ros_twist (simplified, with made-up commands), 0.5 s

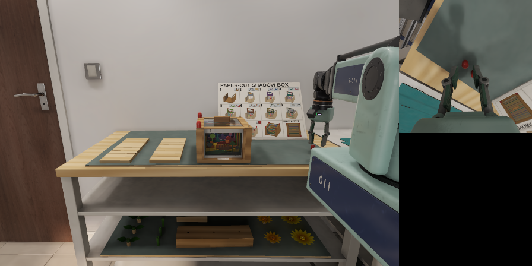R -96 -529 858, 0 0 -100, 69 -73 0, 31. Base. Camera 371 268 1108, -1 -97 -25, -100 1 -1

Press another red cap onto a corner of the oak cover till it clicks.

twist: {linear: {x: 0.001, y: 0.001, z: -0.052}, angular: {x: 0.00, y: 0.00, z: 0.00}}
gripper: {position: 0.031}
cmd_vel: {linear: {x: 0.000, y: 0.000}, angular: {z: 0.000}}
